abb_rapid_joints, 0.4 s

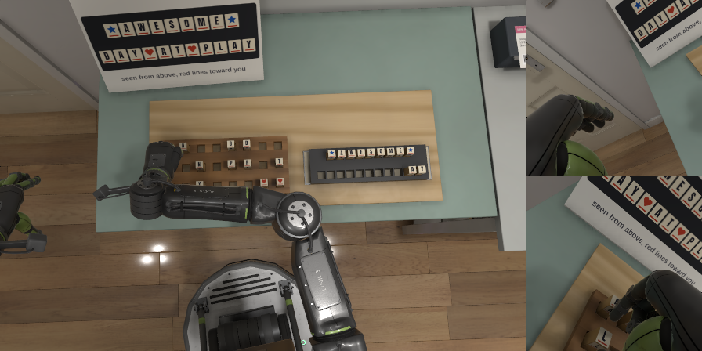R joints 87 -1 -82 76 48 -93 82, 555 80 76, 0 0 -100, 99 -17 0, 19, tips 15 23 124, 15 71 126, 7 43 74, -10 40 66, -21 39 59. L joints 95 63 -59 106 77 -96 39, 481 313 244, 0 0 -100, -100 0 0, 96, tips 15 12 123, 21 -106 124, 4 -106 125, -13 -107 122, -28 -104 102. Torso joints 291. Base. Camera 329 -125 1060, 15 -3 -99, -20 -98 -1
T_ROB_R: MoveAbsJ [87.2,-0.8,-81.7,75.5,48.2,-93.2,81.9], vmax, fine, tool0;
T_ROB_R: g_MoveTo 19.5;
T_ROB_R: Set_thumb [14.9,22.5,124.3];
T_ROB_R: Set_index [14.9,71.1,125.7];
T_ROB_R: Set_middle [6.5,42.9,73.8];
T_ROB_R: Set_ring [-9.9,39.8,66.1];
T_ROB_R: Set_little [-21.0,39.1,59.3];
T_ROB_L: MoveAbsJ [95.4,62.6,-58.8,105.9,77.2,-96.2,38.6], vmax, fine, tool0;
T_ROB_L: g_MoveTo 96.0;
T_ROB_L: Set_thumb [15.1,12.0,123.1];
T_ROB_L: Set_index [21.1,-105.6,124.2];
T_ROB_L: Set_middle [4.0,-106.2,125.3];
T_ROB_L: Set_ring [-12.5,-106.9,121.5];
T_ROB_L: Set_little [-28.1,-104.4,102.2];
Set_torso [291.1];
Set_base [0.0,0.0,0.0];

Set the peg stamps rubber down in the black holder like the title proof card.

T_ROB_R: MoveAbsJ [87.1,-0.4,-81.6,75.9,48.1,-93.1,81.9], vmax, fine, tool0;
T_ROB_R: Set_thumb [14.8,22.6,124.3];
T_ROB_R: Set_index [14.4,71.3,124.9];
T_ROB_R: Set_middle [6.5,43.0,74.1];
T_ROB_R: Set_ring [-9.9,39.7,66.1];
T_ROB_R: Set_little [-20.7,39.2,59.3];
